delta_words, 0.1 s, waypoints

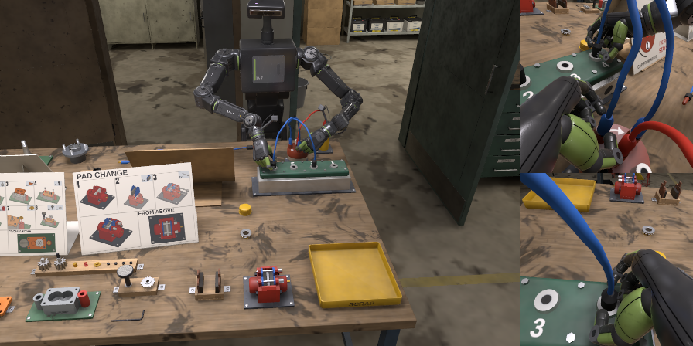R 61 995 1552, 53 84 -9, -19 1 -98, 21, tips 17 21 106, 18 70 108, 7 44 69, -10 41 61, -22 40 55. L 169 990 1718, -69 64 33, 43 0 90, 15, tips 18 -25 106, 18 -67 108, 6 -43 70, -10 -41 62, -22 -40 56. Base. Camera 1106, 0 55 83, 100 0 0

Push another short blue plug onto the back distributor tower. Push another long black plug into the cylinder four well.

R left 15 up 10 away 5 tipaway 0 close 3t500503500i500500500m499500505r500500503l500500503 L right 15 up 10 near 5 close 1t500499500i500499500m500500503r500500503l500500503 B500500500
